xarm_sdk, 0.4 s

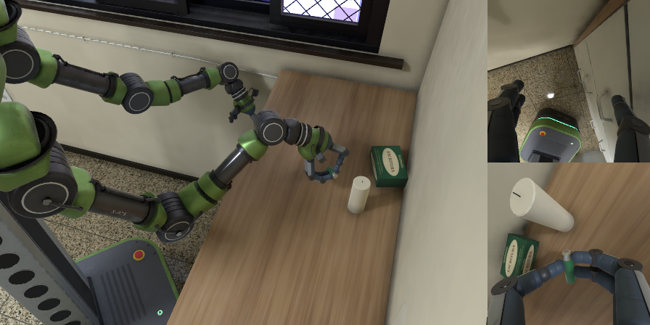R 733 -294 927, 33 -44 -84, -91 8 -40, 8, tips 0 -13 129, 12 12 130, -12 13 130. L 715 224 658, 6 -2 -100, 39 -92 4, 126, tips 0 75 145, 12 -74 147, -12 -74 147. Camera 241 -862 1869, 24 59 -77, 90 -44 -5
right.set_servo_cartesian([732.7, -293.8, 927.1, -154.4, -22.2, -105.0])
right.set_gripper_position(56)
right.move_thumb(0.0, -13.2, 129.3)
right.move_index(11.5, 11.8, 129.9)
right.move_middle(-11.5, 12.6, 130.1)
left.set_servo_cartesian([715.4, 223.8, 658.2, 177.6, -2.4, 23.4])
left.set_gripper_position(850)
left.move_thumb(0.0, 75.2, 145.4)
left.move_index(11.5, -74.1, 146.5)
left.move_middle(-11.5, -74.1, 146.5)

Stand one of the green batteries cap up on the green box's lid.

right.set_servo_cartesian([818.7, -293.1, 940.0, -153.2, -43.3, -101.9])
right.set_gripper_position(0)
right.move_thumb(0.0, -6.8, 126.3)
right.move_index(11.5, 6.1, 126.9)
right.move_middle(-11.5, 6.9, 127.7)
left.set_servo_cartesian([715.2, 223.8, 658.1, 177.6, -2.4, 23.4])
